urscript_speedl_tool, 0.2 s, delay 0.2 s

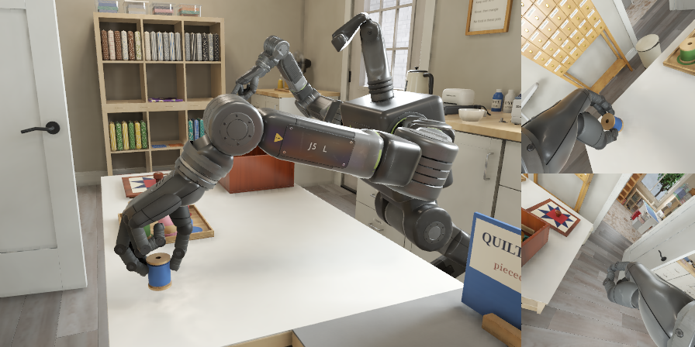R -45 135 1466, 0 100 1, -98 0 -20, 0, tips 33 78 94, 29 110 121, 6 40 64, -10 37 59, -22 38 55. L -142 267 525, 0 100 0, 99 0 14, 24, tips 15 -26 124, 24 -65 125, 7 -66 125, -10 -41 58, -21 -40 53. Base. Camera 328, 0 25 97, 100 0 0

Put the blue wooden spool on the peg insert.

speedl(in_tool([0.000, 0.000, 0.000, 0.00, 0.00, 0.00]), a=5) # right
rq_move(255) # right
set_thumb([0.000, 0.000, 0.000]) # right
set_index([0.000, 0.000, 0.000]) # right
set_middle([0.000, 0.000, 0.000]) # right
set_ring([0.000, 0.000, 0.000]) # right
set_little([0.000, 0.000, 0.000]) # right
speedl(in_tool([0.197, -0.003, -0.018, -0.04, -0.01, 0.71]), a=5) # left
rq_move(229) # left
set_thumb([0.000, 0.000, 0.000]) # left
set_index([0.000, 0.000, 0.000]) # left
set_middle([0.000, 0.000, 0.000]) # left
set_ring([0.000, 0.000, 0.000]) # left
set_little([0.000, 0.000, 0.000]) # left
set_base([0.000, 0.000, 0.00])
